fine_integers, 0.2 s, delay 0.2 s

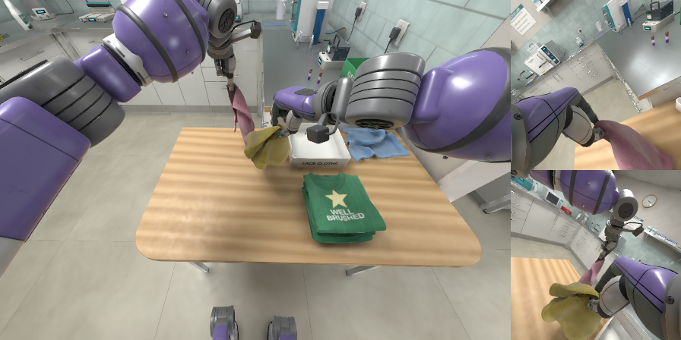R 489 -57 1049, 26 16 -95, 80 51 31, 1, tips 17 36 124, 16 58 125, 7 45 62, -10 43 56. L 699 77 1053, 0 0 -100, -99 -15 0, 0, tips 18 -37 124, 18 -55 124, 7 -45 63, -11 -43 55. Base. Head 0 52. Camera 162 -1 1308, 62 0 -78, 0 -100 0
48935,-5711,104854,14219,25948,4109,113,1657,3558,12358,1580,5828,12489,666,4512,6247,-1020,4302,5569,69949,7719,105291,-23769,20527,-14,0,1774,-3704,12374,1775,-5490,12420,668,-4502,6262,-1071,-4298,5524,0,0,0,-20,9019

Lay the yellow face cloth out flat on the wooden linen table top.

48886,-5611,104893,14212,25943,4098,0,1733,5301,11729,1886,4018,11772,661,4481,6289,-1017,4241,5622,69920,7805,105313,-23774,20540,-31,0,1738,-5497,11667,1937,-3990,11789,662,-4474,6320,-1072,-4253,5574,251,5591,1,-13,9017
